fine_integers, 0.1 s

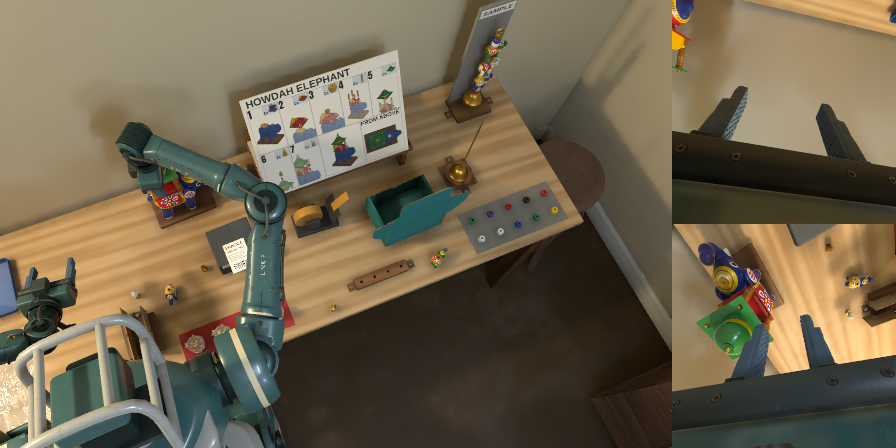R 546 -189 1058, 0 1 -100, -96 29 1, 36. L 479 114 1011, 87 -16 -47, 18 98 -1, 76. Base. Camera -172 -271 2325, 32 -18 -93, -45 -89 2
54550,-18927,105799,-18708,25196,152,3561,47926,11380,101128,1754,20511,-1264,7568,0,0,0

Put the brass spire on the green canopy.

50178,-18975,101899,-20449,23864,277,3561,47955,11393,101101,1748,20513,-1254,7568,1,1,0
